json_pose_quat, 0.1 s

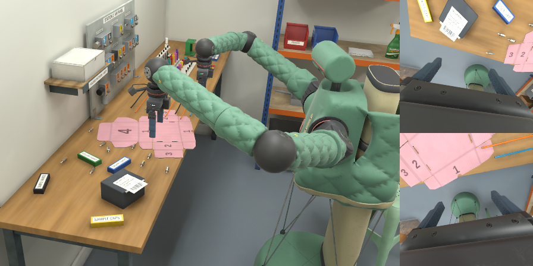R 620 -161 205, 0 0 -100, 0 -100 0, 110. L 715 387 280, 0 0 -100, 0 -100 0, 110. Base. Camera 418 1744 990, 9 -88 -46, -99 -14 6
{"right": {"position": [0.620, -0.161, 0.205], "rotation": [0.000, 1.000, 0.000, -0.001], "gripper": 0.110}, "left": {"position": [0.715, 0.387, 0.280], "rotation": [0.000, -1.000, 0.000, 0.000], "gripper": 0.110}, "base": [0.000, 0.000, 0.000]}

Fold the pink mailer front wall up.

{"right": {"position": [0.621, -0.161, 0.205], "rotation": [0.001, 1.000, 0.000, -0.001]}, "left": {"position": [0.715, 0.387, 0.279], "rotation": [0.000, -1.000, 0.000, 0.001]}, "base": [-0.013, -0.016, 0.015]}
